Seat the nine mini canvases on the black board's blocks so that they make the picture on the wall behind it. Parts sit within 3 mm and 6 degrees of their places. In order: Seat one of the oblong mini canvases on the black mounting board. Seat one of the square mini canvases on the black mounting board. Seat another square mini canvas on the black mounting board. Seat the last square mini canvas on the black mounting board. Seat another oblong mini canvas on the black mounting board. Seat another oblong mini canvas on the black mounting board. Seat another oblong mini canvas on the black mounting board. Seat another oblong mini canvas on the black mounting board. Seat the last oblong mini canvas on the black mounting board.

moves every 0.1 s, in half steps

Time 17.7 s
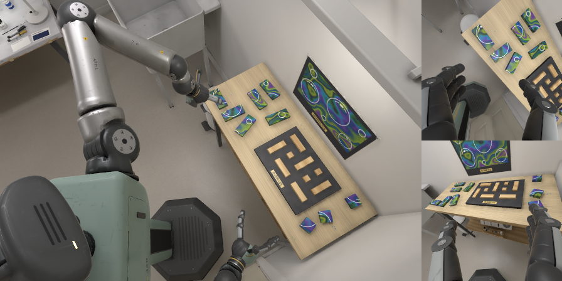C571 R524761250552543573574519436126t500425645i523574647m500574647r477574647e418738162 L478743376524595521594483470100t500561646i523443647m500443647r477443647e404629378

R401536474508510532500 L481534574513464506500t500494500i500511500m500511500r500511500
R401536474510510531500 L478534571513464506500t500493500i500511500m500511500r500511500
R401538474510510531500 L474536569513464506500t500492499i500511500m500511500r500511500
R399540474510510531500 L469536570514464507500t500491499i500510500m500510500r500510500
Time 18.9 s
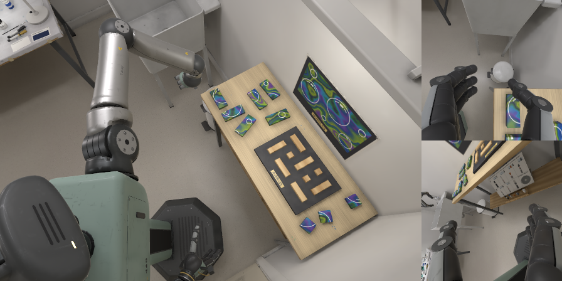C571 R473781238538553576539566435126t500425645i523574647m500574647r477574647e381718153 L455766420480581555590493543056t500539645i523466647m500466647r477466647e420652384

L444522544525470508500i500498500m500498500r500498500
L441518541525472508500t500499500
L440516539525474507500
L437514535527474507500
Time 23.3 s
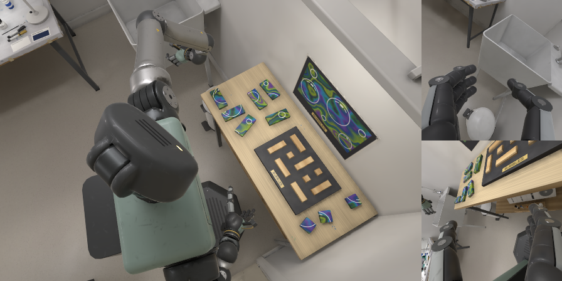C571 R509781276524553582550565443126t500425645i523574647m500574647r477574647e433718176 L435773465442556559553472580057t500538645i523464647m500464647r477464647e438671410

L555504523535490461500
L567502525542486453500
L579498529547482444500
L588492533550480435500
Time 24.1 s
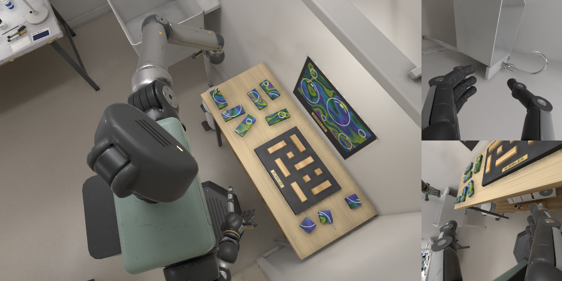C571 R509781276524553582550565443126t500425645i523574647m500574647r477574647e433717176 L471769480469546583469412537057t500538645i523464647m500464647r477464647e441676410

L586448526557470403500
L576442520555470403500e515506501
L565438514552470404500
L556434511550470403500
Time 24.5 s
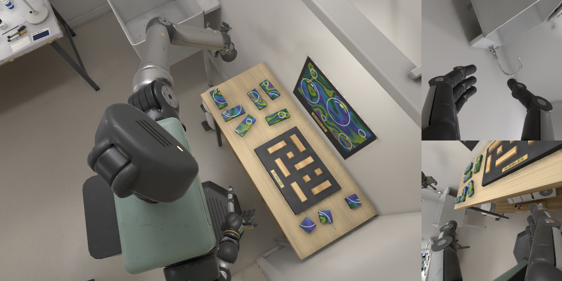C571 R509781276524553582550565443126t500425645i523574647m500574647r477574647e433718176 L490755486476528593409461488057t500538645i523464647m500464647r477464647e444678409

L543438504549472407500
L532442498547474413500
L523446495543474420500
L516450495538476426500
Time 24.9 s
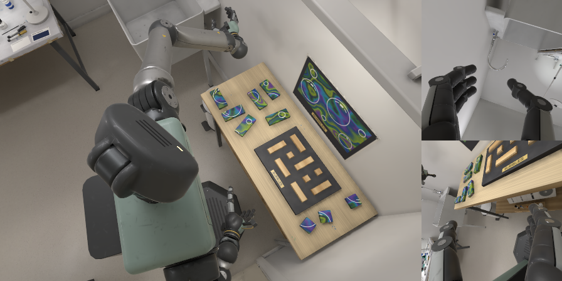C571 R509781276524553582550565443126t500425645i523574647m500574647r477574647e433718176 L497743486470516594409524467057t500538645i523464647m500464647r477464647e446681409

L511458493534480433500
L507464492530484443500
L503470491526486454500
L499478491520488467500
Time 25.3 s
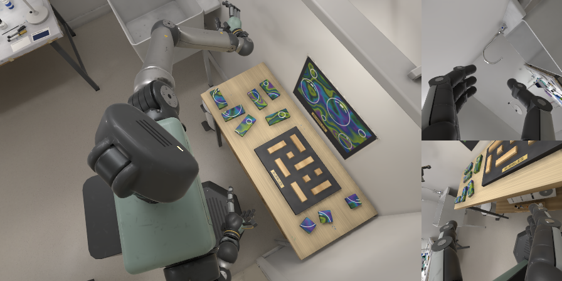C571 R509781276524553582550565443126t500425645i523574647m500574647r477574647e433718176 L499735485462510592436570466057t500538645i523464647m500464647r477464647e448681409

L498484493512490477500
L499490496506496487500
L499496497504498495500
hold
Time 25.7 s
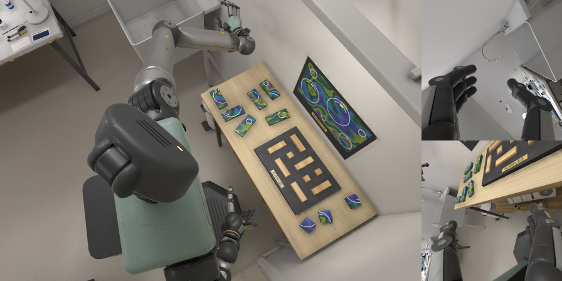C571 R509781276524553582550565443126t500425645i523574647m500574647r477574647e433718176 L499734485460509591444576468057t500538645i523464647m500464647r477464647e448682409

hold
hold
L500498494501500498500
L504504489501500492500
L514516477505498480500
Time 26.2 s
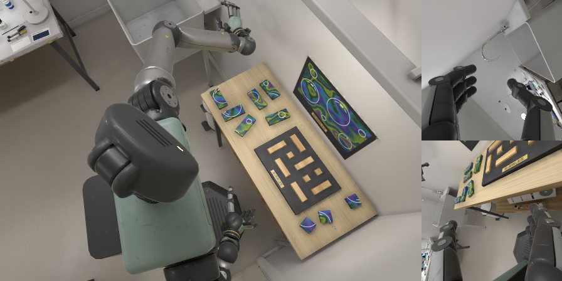C571 R509781276524553582550565443126t500425645i523574647m500574647r477574647e433718176 L499735484460510591446578468057t500538645i523464647m500464647r477464647e449682408

L526528467507496467500
L535538453509494455500
L542548438511490444500
L549556426514486435500
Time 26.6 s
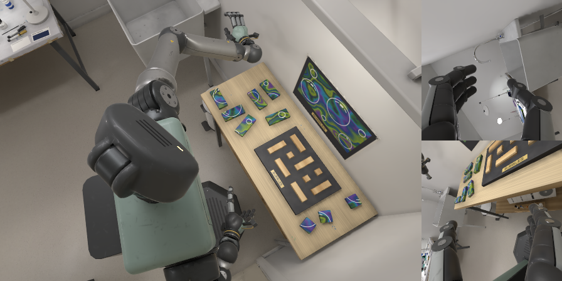C571 R509781276524553582550565443126t500425645i523574647m500574647r477574647e433718176 L507743474460518590476593471057t500538645i523464647m500464647r477464647e453689406

L554560417515480427500
L558564406514476422500e539558467
L557562397512472422500
L556562388513468420500
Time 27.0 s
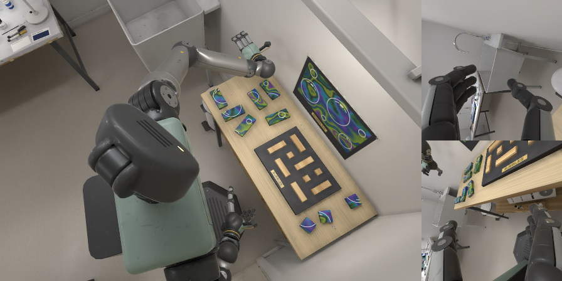C571 R509781276524553582550565443126t500425645i523574647m500574647r477574647e433718176 L518756458459531586527594479057t500538645i523464647m500464647r477464647e462700399

L554560385512462422500
L550554386510460429500
L546548387508460435500e537544454
L541540394506460441500e530540455
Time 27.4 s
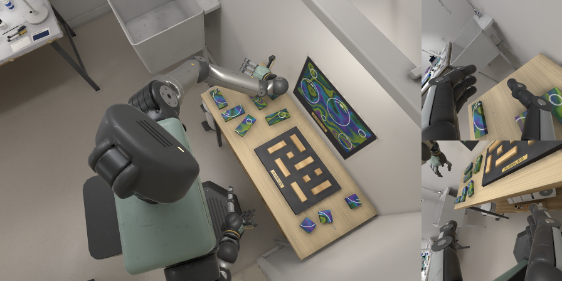C571 R509781276524553582550565443126t500425645i523574647m500574647r477574647e433718176 L531771429458551575581559505057t500538645i523464647m500464647r477464647e472711390

L533532405504464451500e528532461
L527526416504468459500e527524465
L520518435502474469500e521518471
L513510456502482482500
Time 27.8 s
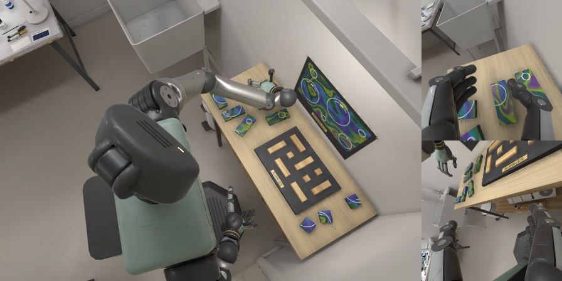C571 R509781276524553582550565443126t500425645i523574647m500574647r477574647e433717176 L537777413459562567591533525057t500538645i523464647m500464647r477464647e477716382

L506504477501490492500
L501500492
hold
hold
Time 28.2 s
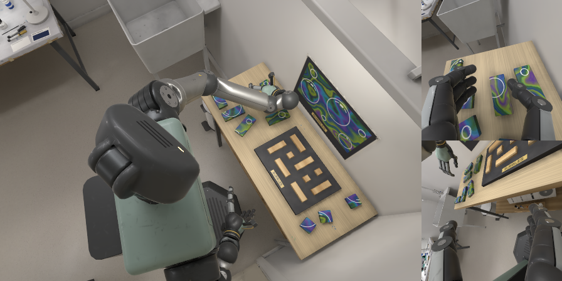C571 R509781276524553582550565443126t500425645i523574647m500574647r477574647e433718176 L538778409459564565591527531057t500538645i523464647m500464647r477464647e478717381

hold
hold
L498518499
L498536499501502498500
L499544497e513516475
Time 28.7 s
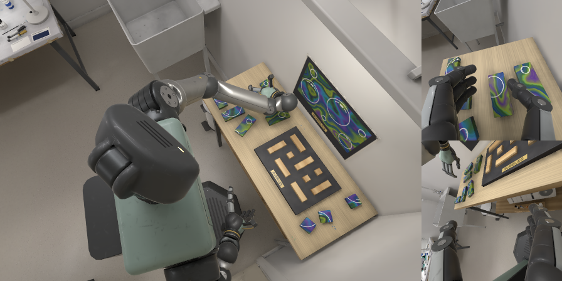C571 R509781276524553582550565443126t500425645i523574647m500574647r477574647e433718176 L538782409459564565591527530057t500538645i523464647m500464647r477464647e478718379

L498542499e518514472
L499532497e514512477
L499520497e510508484
L498508499e508504490
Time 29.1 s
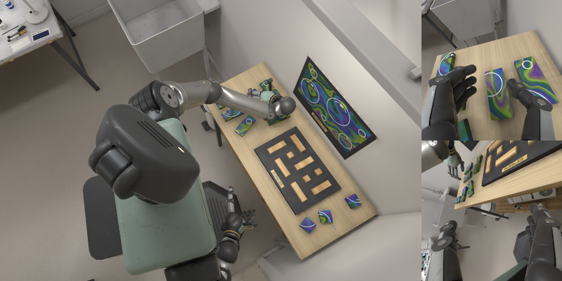C571 R509781276524553582550565443126t500425645i523574647m500574647r477574647e433718176 L538790409460564565591527530057t500538645i523464647m500464647r477464647e481721374

L498504499
hold
hold
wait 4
L497496501
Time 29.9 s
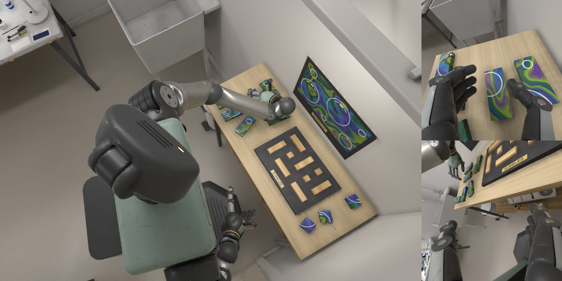C571 R509781276524553582550565443126t500425645i523574647m500574647r477574647e433718176 L538790409460564565592527530057t500538645i523464647m500464647r477464647e482721373

hold
L498498499
hold
L499500497
L503510497
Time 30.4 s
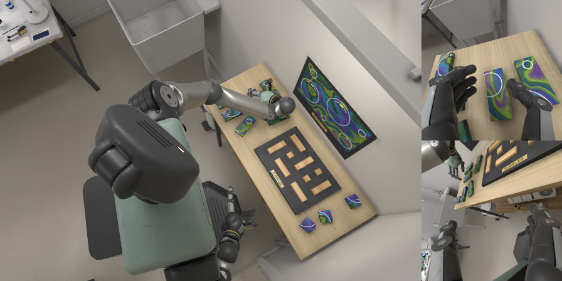C571 R509781276524553582550565443126t500425645i523574647m500574647r477574647e433718176 L538791409460564565592527530057t500538645i523464647m500464647r477464647e482721373

L507520498e523510470
L505526498500498500500e528512461
L505528498t500498500i500502500m500502500r500502500e524514460
L503526499t500495500i500505500m500505500r500505500e519512464
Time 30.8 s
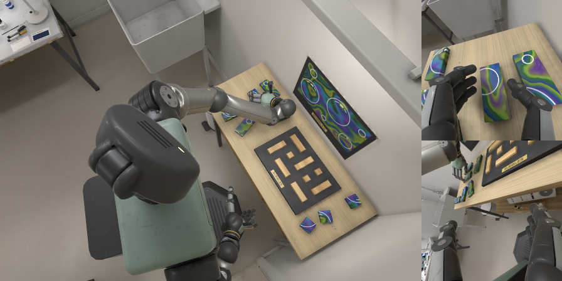C571 R509781276524553582550565443126t500425645i523574647m500574647r477574647e433718176 L540797409459564565591527531055t500538645i523465647m500465647r477465647e487724366

L499522497e512510470
L496514499t500495500i500505500m500505500r500505500e510506478
L496508499t500498500i500501500m500501500r500501500e508504484
L498502499t500491498i500505499m500505499r500505499
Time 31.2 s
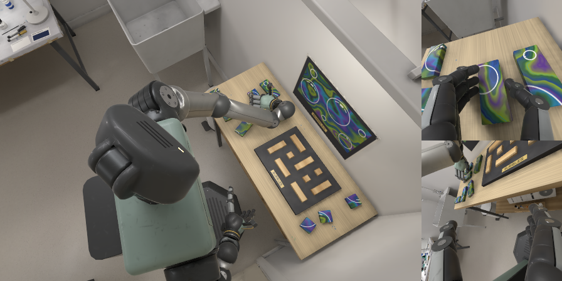C571 R509781276524553582550565443126t500425645i523574647m500574647r477574647e433718176 L539800409459564565591527531046t500533645i523469647m500469647r477469647e489725361

Lt500497500i500502500m500502500r500502500
Lt500493498i500504499m500504499r500504499
Lt500489497i500505499m500505499r500507499
Lt500482495i500509498m500509498r500511498
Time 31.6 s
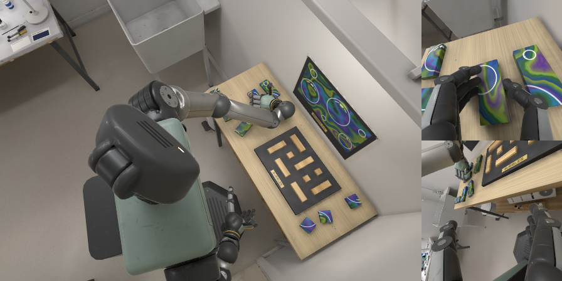C571 R509781276524553582550565443126t500425645i523574647m500574647r477574647e433718176 L539800409459564565591527531036t500528644i523474646m500474646r477469647e489725361

L499496497t500483495r500512497
L499482497t500486496i500506499m500506499r500516496
L500466500t500492498i500502500m500502500r500514497e502488520
L499456502t500496500i500498501m500499501r500512498e503482528
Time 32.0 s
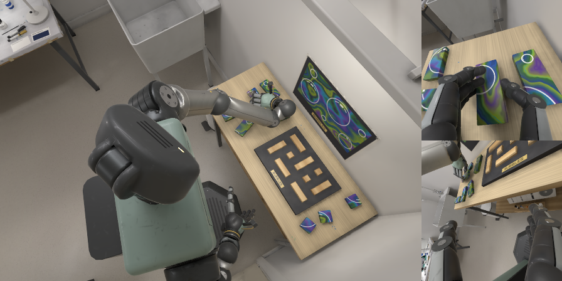C571 R509781276524553582550565443126t500425645i523574647m500574647r477574647e433718176 L540795409459564565591526531027t500525644i523481644m500480645r477467647e489724363

L498458499t500498500i500496501m500497501r500511498e501480534
L498474499t500499500i500496501m500495501r500510499e500488523
L498490499t500499500i500496501r500508499e502496507
Lt500499500e501500496
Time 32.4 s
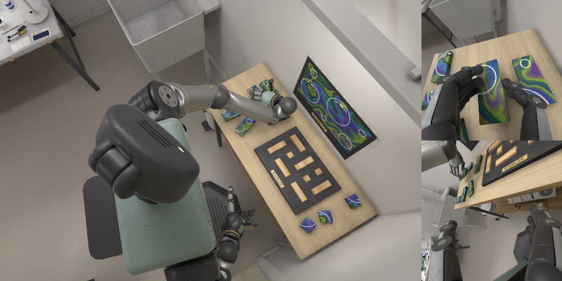C571 R509781276524553582550565443126t500425645i523574647m500574647r477574647e433718176 L539791409459564565591527531035t500528645i523476646m500476646r477469647e489721368

Lt500499500r500506499
Lt500499500m500499501
Lt500499500i500499500
hold
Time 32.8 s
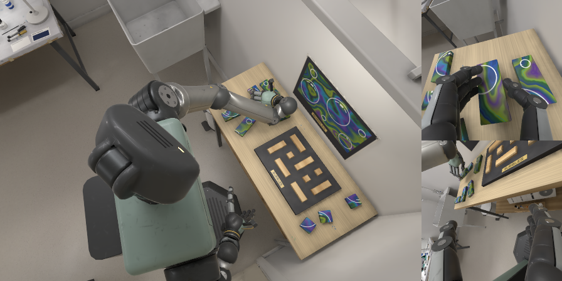C571 R509781276524553582550565443126t500425645i523574647m500574647r477574647e433717176 L540791409459564565591527531037t500530645i523475646m500474647r477469647e489721368

L500492494500504500500i500499500m500499500
L501484485500510500500t500499500
L504480476501516498500r500504500
L507482467500524500500
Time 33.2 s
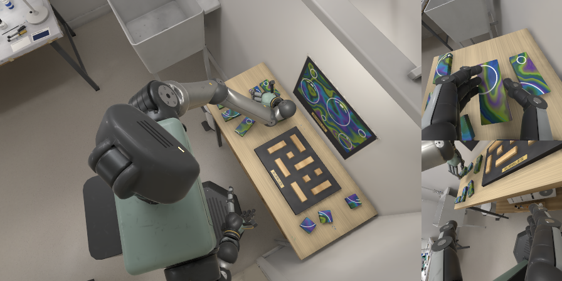C571 R509781276524553582550565443126t500425645i523574647m500574647r477574647e433717176 L541788405466564569594526522039t500530646i523474646m500474646r477470647e487719372

L508486458500530500500
L508490452500536500500r500504499
L509490450500538500500
L511490449500536500500
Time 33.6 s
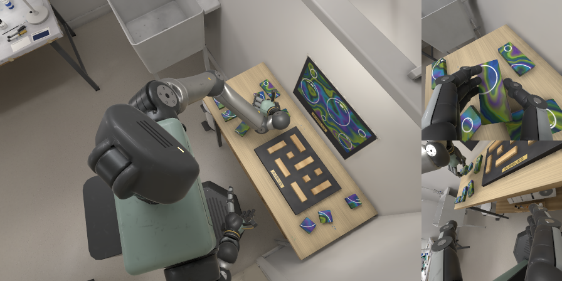C571 R509781276524553582550565443126t500425645i523574647m500574647r477574647e433718176 L543786395485564575596527496039t500531646i523474646m500474646r477470647e485715379

L509492448500536500500t500498499
L511492449500538500500i500499500
L511492451500538500500
L511492449498538499500t500496499i500501500m500501500r500504499
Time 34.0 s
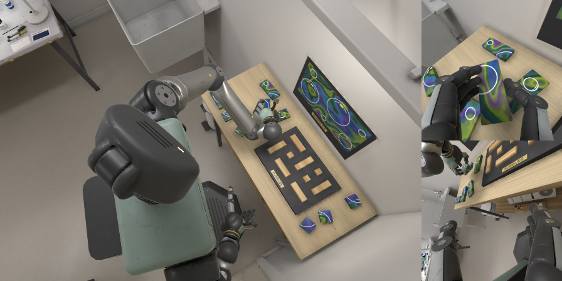C571 R509781276524553582550565443126t500425645i523574647m500574647r477574647e433718176 L546785384507564577591527469039t500531645i523474646m500474646r477470647e485711383

L509492450499536502500t500492499i500502500m500503500r500506499
L509492448500538500500t500491498i500503500m500503499r500507499
L511492451500538500500
L511494451498538499500t500495499i500501500r500506499
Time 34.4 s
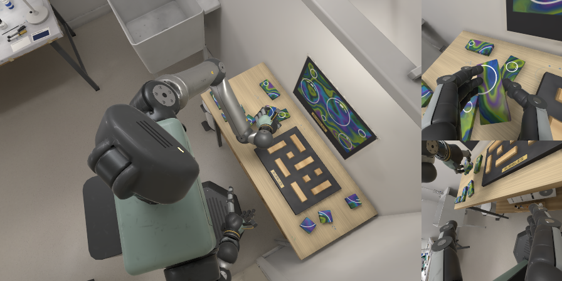C571 R509781276524553582550565443126t500425645i523574647m500574647r477574647e433718176 L549784374526564572581527447034t500528645i523476646m500476646r477470647e487707386

L511494451498538499500t500497499i500499500m500499500
L511494451500538500500t500498500m500498501r500506499
L511494451500536500500t500499500i500498500r500505499
L511496449500538500500
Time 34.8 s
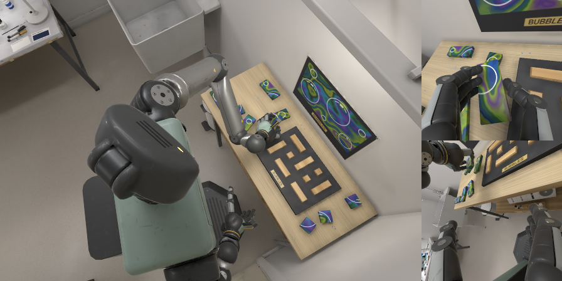C571 R509781276524553582550565443126t500425645i523574647m500574647r477574647e433718176 L552783362547564560560527425037t500530645i523475646m500475646r477470647e489703387

L511496451500538500500m500499500
L512496453500538500500
L511498451498538499500r500504499
L511498451498538499500t500499499i500499500
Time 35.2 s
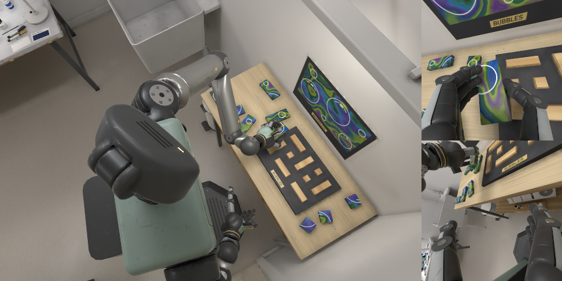C571 R509781276524553582550565443126t500425645i523574647m500574647r477574647e433718176 L555783351562564544536527411038t500530645i523474646m500474646r477470647e491700389

L511498451500538500500e480506508
L513498451500538500500e469512510
L512500453500538500500t500495499i500501500m500501500r500505499
L512500453500538500500t500491499i500503500m500503500r500507499
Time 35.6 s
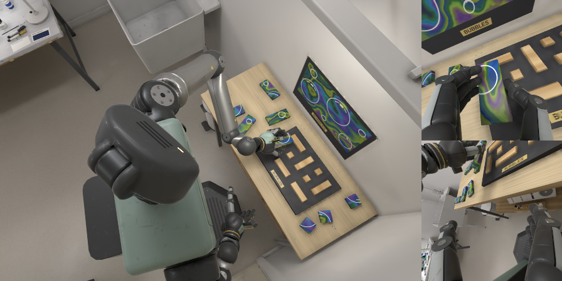C571 R509781276524553582550565443126t500425645i523574647m500574647r477574647e433718176 L558783342571564528513527405039t500531645i523474646m500474646r477470647e486702390

L512500453498538499500t500488497i500505499m500505499r500509498
L512502453498538499500t500490498m500503499e495484513
L513502451498540499500t500494499i500501500m500501500r500508499e505480510
L512502453500538500500t500497500i500498501m500498501r500507499e507482509
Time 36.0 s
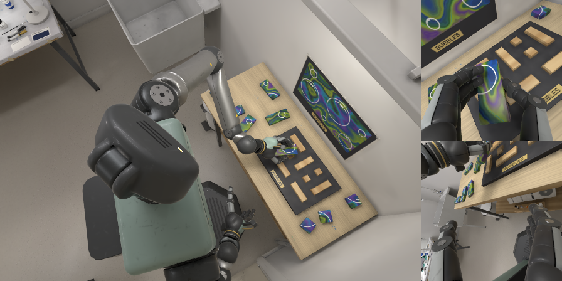C571 R509781276524553582550565443126t500425645i523574647m500574647r477574647e433718176 L562783329577564503482527406032t500528645i523478646m500478646r477469647e485699393

L512502453500538500500t500498500e509484505
L513502451500538500500t500498500i500498500m500498500r500506499e511484504
L514502454499538502500t500498500i500498500m500498500e516482501
L514506452499538502500t500499499e522484499
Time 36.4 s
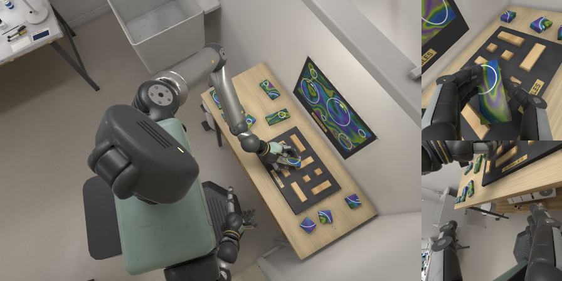C571 R509781276524553582550565443126t500425645i523574647m500574647r477574647e433718176 L565784319574564482456527415036t500529645i523475646m500475646r477469647e488696393

L516504453498538499500r500505499e525486494
L514504452498538499500m500499500e529486491
L514504452500538500500t500498500
L514506452500538500500t500497500r500505499
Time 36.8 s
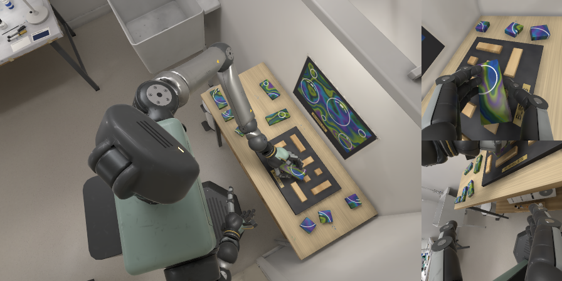C571 R509781276524553582550565443126t500425645i523574647m500574647r477574647e433718176 L568786309568564464436527428038t500530645i523475646m500475646r477470647e494693391

L515506450499538502500t500495499i500501500m500501500r500506499
L517504451500538500500
L517504451500538500500r500505499e546488471
L517506451500538500500t500497499i500499500e550486466
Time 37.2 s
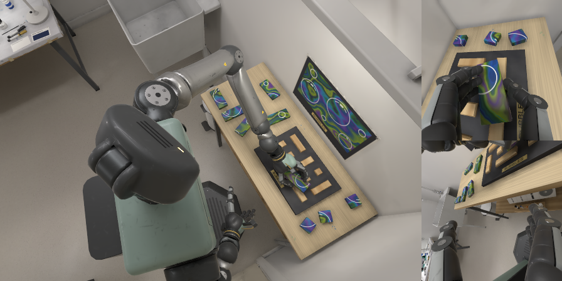C571 R509781276524553582550565443126t500425645i523574647m500574647r477574647e433718176 L572788297553564444416527452037t500530645i523476646m500475646r477470647e502691386

L516506455500536500500t500498500m500499500
L512504458500532500500r500505499
L509502467500526500500r500504499
L505502479500518500500
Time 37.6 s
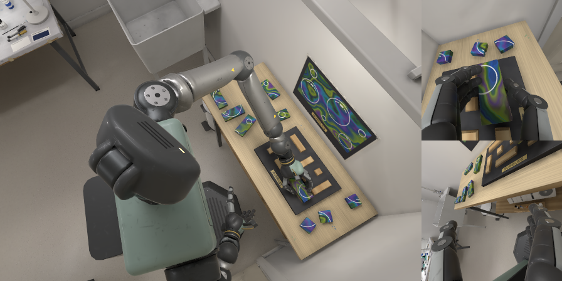C571 R509781276524553582550566443126t500425645i523574647m500574647r477574647e433718176 L574789289539564434408527472038t500530645i523474646m500475646r477470647e510690379

L502502488500510500500t500496499r500505499
L500500494500504500500
L499498497500502500500
hold
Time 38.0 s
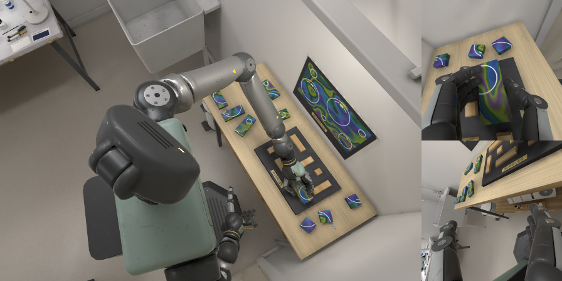C571 R509781276524553582550565443126t500425645i523574647m500574647r477574647e433718176 L575789287537564433407527475038t500530645i523474646m500474646r477470647e512690377

hold
hold
L495506496501500498500
L494516494501502496500t500497500r500504500
L494520494499502496500t500499500r500501500
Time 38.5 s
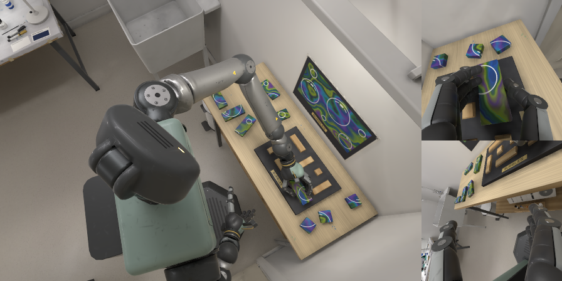C571 R509781276524553582550565443126t500425645i523574647m500574647r477574647e433718176 L574791287537564433407528476038t500530645i523474646m500474646r477470647e512691376

L497520497499500496500t500501500r500500499
L497516501i500499500m500499500r500499500
L497512501t500501500i500498500m500498500
L500508500t500501500i500498500m500498500r500499500
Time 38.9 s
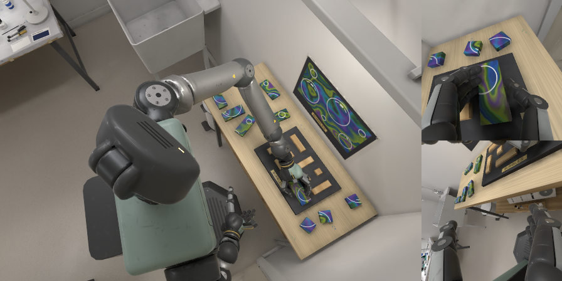C571 R509781276524553582550565443126t500425645i523574647m500574647r477574647e433718176 L574795287538563432408530476040t500531645i523473646m500473646r477468647e511695375

L498506499t500503500i500496500m500496500r500497500e505500493
Lt500505500i500494500m500494500r500496500
Lt500504500m500494500
Li500496500r500499500
